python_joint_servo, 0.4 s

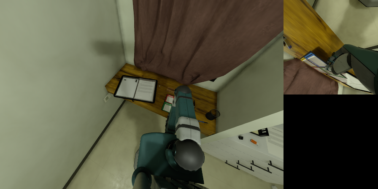R joints 5 90 130 -103 -171, 422 -49 868, 97 -17 18, 20 11 -97, 0, tips 16 38 124, 23 51 124, 5 53 124. Torso joints 794. Base. Camera 11 183 1734, 56 8 -82, 14 -99 0
arm.servo_j([0.079, 1.567, 2.269, -1.806, -2.979])
arm.gripper.move(0.000)
arm.move_thumb(0.016, 0.038, 0.124)
arm.move_index(0.023, 0.051, 0.124)
arm.move_middle(0.005, 0.053, 0.124)
torso.move(0.794)
base.move(0.000, 0.000, 0.000)

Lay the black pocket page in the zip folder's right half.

arm.servo_j([-0.024, 1.499, 2.247, -1.725, -2.983])
arm.move_thumb(0.019, 0.065, 0.111)
arm.move_index(0.019, 0.034, 0.116)
arm.move_middle(0.005, 0.044, 0.120)
